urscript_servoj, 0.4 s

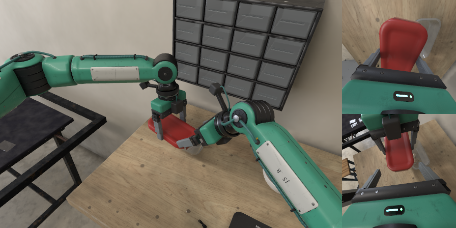R joints 70 40 -64 100 -87 63 -23, 635 -69 194, 17 68 -71, 97 -25 -1, 110. L joints 89 19 -88 77 95 -85 -45, 662 25 150, -5 -14 -99, 97 -24 -1, 97. Torso joints 696. Camera 190 -246 650, 67 39 -63, 51 -86 1
servoj([1.2267, 0.6944, -1.1240, 1.7427, -1.5154, 1.1029, -0.3948]) # right
rq_move(0) # right
servoj([1.5573, 0.3285, -1.5422, 1.3478, 1.6654, -1.4893, -0.7939]) # left
rq_move(30) # left
set_torso([0.696])

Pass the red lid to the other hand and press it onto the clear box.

servoj([1.2495, 0.7468, -1.0905, 1.7672, -1.4607, 1.1468, -0.4087]) # right
servoj([1.5236, 0.2624, -1.5779, 1.2216, 1.6334, -1.4083, -0.6931]) # left
rq_move(56) # left
